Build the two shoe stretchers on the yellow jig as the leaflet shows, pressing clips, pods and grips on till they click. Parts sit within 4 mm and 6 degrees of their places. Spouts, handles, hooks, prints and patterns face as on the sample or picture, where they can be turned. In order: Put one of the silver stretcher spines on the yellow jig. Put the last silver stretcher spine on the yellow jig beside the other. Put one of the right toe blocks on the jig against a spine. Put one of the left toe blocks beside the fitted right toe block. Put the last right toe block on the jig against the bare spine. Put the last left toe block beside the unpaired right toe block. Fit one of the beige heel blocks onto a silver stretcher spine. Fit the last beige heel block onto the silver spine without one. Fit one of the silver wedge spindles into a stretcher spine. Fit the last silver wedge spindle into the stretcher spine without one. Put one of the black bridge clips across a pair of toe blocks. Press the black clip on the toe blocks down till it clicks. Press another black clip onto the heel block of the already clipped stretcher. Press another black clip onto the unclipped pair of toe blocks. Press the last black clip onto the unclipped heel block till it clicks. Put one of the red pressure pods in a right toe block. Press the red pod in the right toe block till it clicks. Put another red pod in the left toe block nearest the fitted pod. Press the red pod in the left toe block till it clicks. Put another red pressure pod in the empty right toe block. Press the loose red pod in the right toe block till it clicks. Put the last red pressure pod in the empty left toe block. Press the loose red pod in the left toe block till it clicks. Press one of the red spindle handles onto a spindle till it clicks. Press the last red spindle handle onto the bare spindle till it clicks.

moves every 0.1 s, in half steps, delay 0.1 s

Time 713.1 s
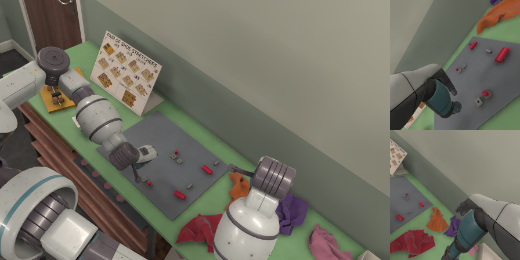C548 R572711385499600500547500588119t521486652i530630654m506630655e528747307 L479800461481594527427504432009t522463653i523421655m509446593e390709503

L534542455502504503500e525608471
L517542481e500600484
L504536495502502499500e489580493
L498522501e486548499
hold
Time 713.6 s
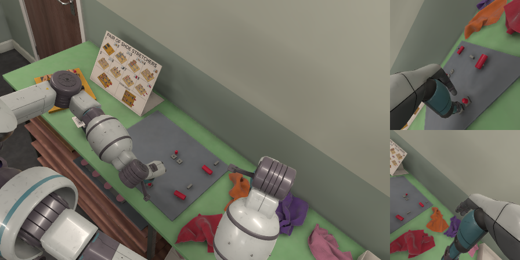C548 R572711385499600500547500588119t521486652i530630654m506630655e528747307 L487808451479594529425504434009t522463653i523421655m509446593e397731496

hold
hold
hold
L500508500e497514499
L502516499e494528497
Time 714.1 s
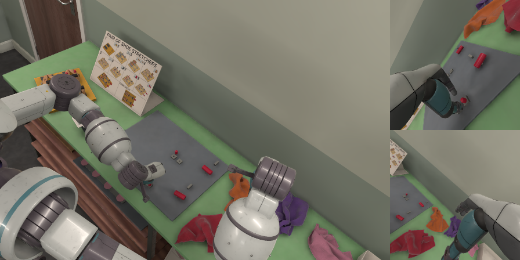C548 R572711385499600500547500588119t521486652i530630654m506630655e528747307 L487809451480594529425504434009t522463653i523421655m509446593e396733496

L501524497e494530497
L502522499499502498500
L499524498
L500518500t500498500i500501500
L500514500t500497500i500502500
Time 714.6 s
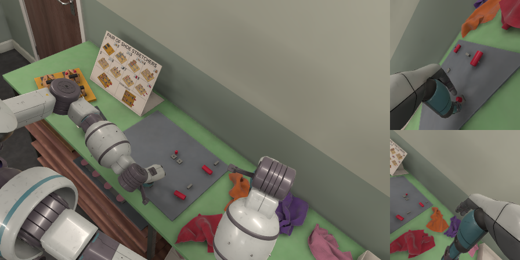C548 R572711385499600500547500588119t521486652i530630654m506630655e528747307 L487814451481594529424504435009t522463653i523421655m509446593e394738496

L500508500t500493499i501505499m500500498
L500504500t500499500i500501500m499500500
hold
Lt500498500i500501500m500500501
Lt500496500i501504500
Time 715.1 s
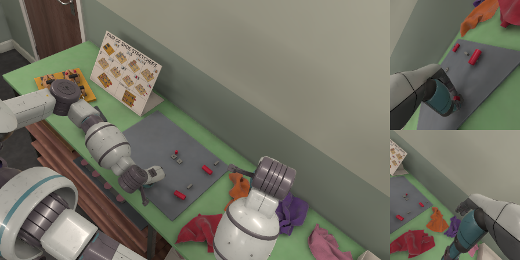C548 R572711385499600500547500588119t521486652i530630654m506630655e528747307 L487816451481594529424504435005t522459653i524423655m508446592e394739495

hold
Lt499500500i500499500
Lt500496499i500503499m500500499
Lt501491497i501507497m500500496
Lt501488497i501511497
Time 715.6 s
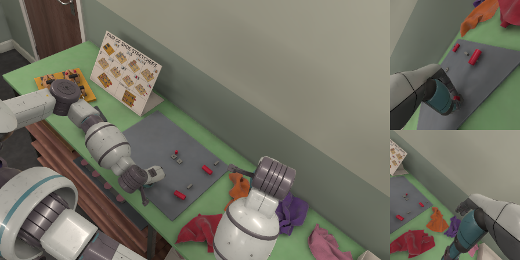C548 R572711385499600500547500588119t521486652i530630654m506630655e528747307 L487816451481594529424504435002t521458653i524424655m509446593e394739495

Lm500500496
Lt501490497m500500496
Lm500500496
L500498500m500500496
L500494500t502490497m500500496
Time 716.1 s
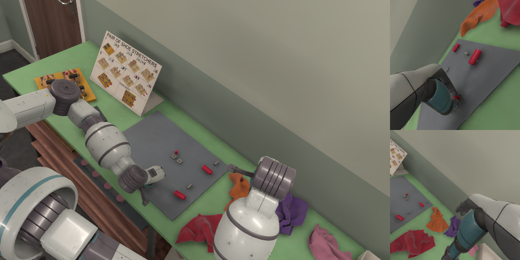C548 R572711385499600500547500588119t521486652i530630654m506630655e528747307 L487816451481594529424504435000t521456653i524426654m509446586e394739495

L500486500
L500478500m500500496
L500470500
L500462500
L500450500m500499498
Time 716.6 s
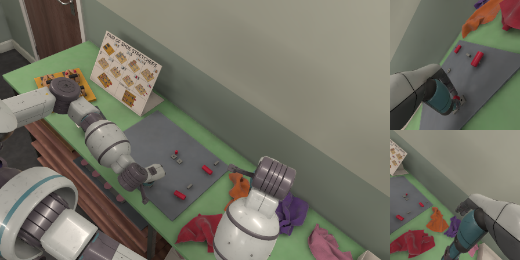C548 R572711385499600500547500588119t521486652i530630654m506630655e528747307 L487812451481594529424504435000t522456653i524426655m509446581e395737496

L500432500e507450508
L500424500e507442508
L500426500e510432506
L500446500e508448505
L502462499
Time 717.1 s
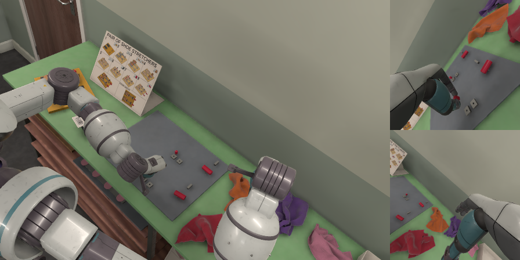C548 R572711385499600500547500588119t521486652i530630654m506630655e528747307 L487796451481594529424505435000t522456653i524426655m509445579e395725498

L500480500
L501490502
hold
L500500500
hold
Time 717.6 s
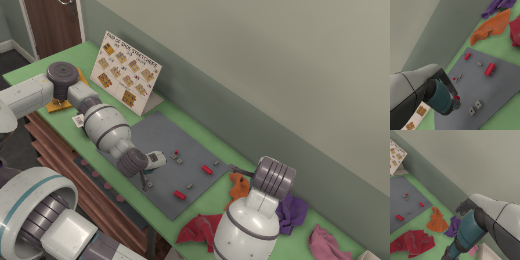C548 R572711385499600500547500588119t521486652i530630654m506630655e528747307 L487791451481594529424504435000t522456653i524426655m509445579e396720499

hold
B500502500
B501505500
B502508500
B503511500
B504515500
B505519500
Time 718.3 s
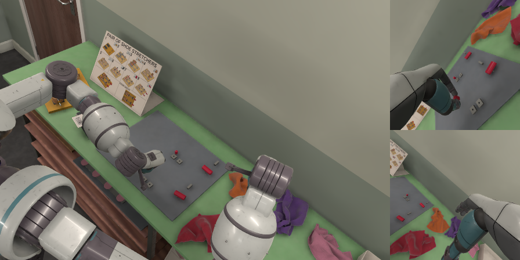C548 R570711386499600500547500588119t521486652i530630654m506630655e526747309 L485791453481594529424504435000t522456653i524426655m509445579e394720501

B506522501
B507525501
B507527501
B508530500
B509532500
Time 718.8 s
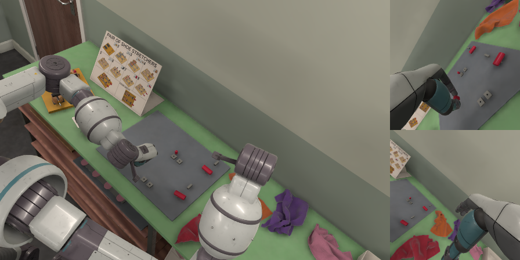C548 R563711394499600500547500588119t521486652i530630654m506630655e517747317 L477791460481594529424504435000t522456653i524426655m509445579e385720509

B509535500
B509537501
B510538501
B511539501
B511540500
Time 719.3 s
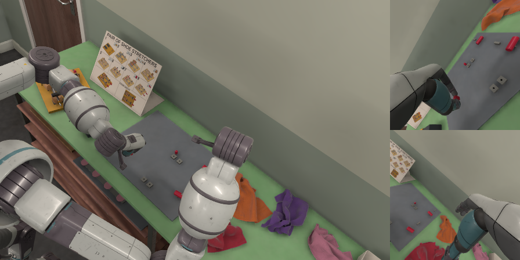C548 R548711408499600500547500588119t521486652i530630654m506630655e504747330 L462791474481594529424504435000t522456653i524426655m509445579e371720521

B511542501
B511542501
B511542501
B511542500
B511542500
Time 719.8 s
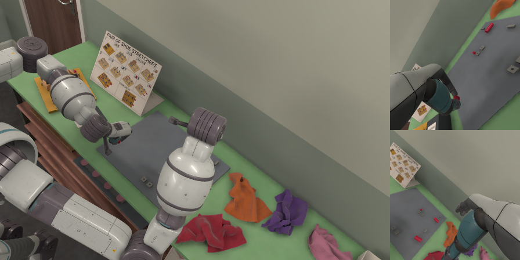C548 R532711423499600500546500589119t521486652i530630654m506630655e488747345 L446791489481594529424504435000t522456653i524426655m509445579e355720536

B511541501
B510540501
B510539501
B510537500
B509535501
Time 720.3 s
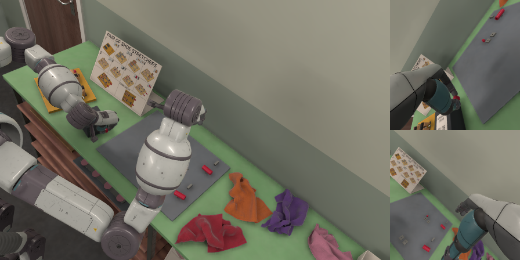C548 R516711438499600500546500589119t521486652i530630654m506630655e472747360 L430791504481594529425504435000t522456653i524426655m509445579e339720550

B508533501
L502500499 B508531501
B508528500
B507526500
B506523500
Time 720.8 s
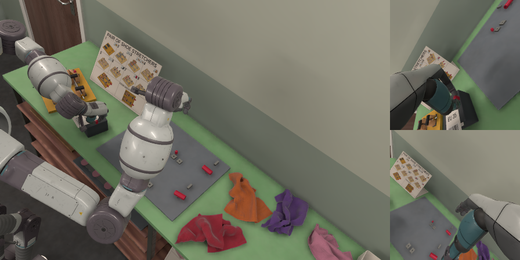C548 R503711450499600500546500589119t521486652i530630654m506630655e460747372 L417791515481594529425504434000t522456653i524426655m509445579e326720562

B505520500
B504516500
B503513500
B503509501
B502506500
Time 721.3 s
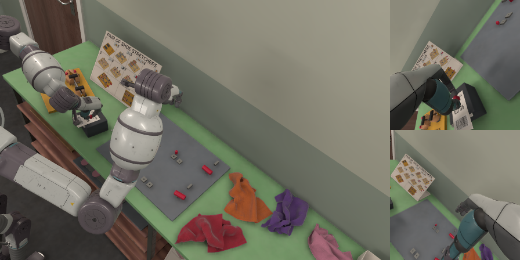C548 R496711457499600500546500589119t521486652i530630654m506630655e452747378 L410791522481594528425504434000t522456653i524426655m509445579e318720569

hold
hold
hold
hold
hold
